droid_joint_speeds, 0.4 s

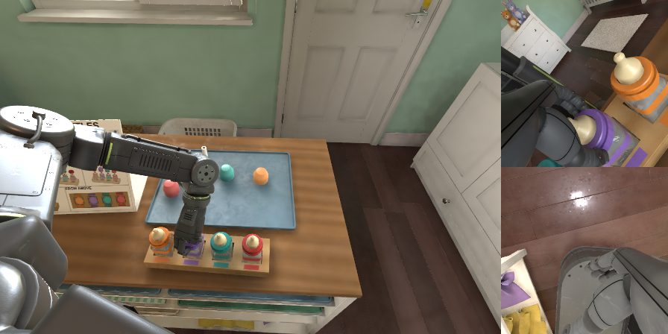R joints 0 27 -72 36 -28 11 -127, 181 -242 505, 47 68 -56, -40 -40 -83, 81, tips 13 -10 103, 18 89 104, 3 90 105, -11 90 102, -24 88 86. L joints 79 56 -117 101 105 -81 -137, 333 285 865, 0 -1 -100, 100 5 0, 47, tips 14 -9 104, 20 -68 105, 6 -68 105, -8 -35 47, -18 -35 43. Torso joints 799. Base. Head 22 48. Camera 124 31 1468, 62 25 -74, 38 -93 0

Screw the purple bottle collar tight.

[0.00, 0.00, 0.00, 0.00, 0.00, 0.00, 0.00, 0.00, 0.000, 0.000, 0.000, 0.000, 0.000, 0.000, 0.000, 0.000, 0.000, 0.000, 0.000, 0.000, 0.000, 0.000, 0.000, 0.10, -0.04, -0.14, 0.01, 0.01, 0.05, -0.06, 0.61, 0.000, 0.000, 0.000, 0.000, 0.000, 0.000, 0.001, -0.001, 0.003, 0.001, -0.003, -0.001, 0.000, 0.000, 0.000, 0.000, 0.000, 0.000, 0.000, 0.00, 0.00]
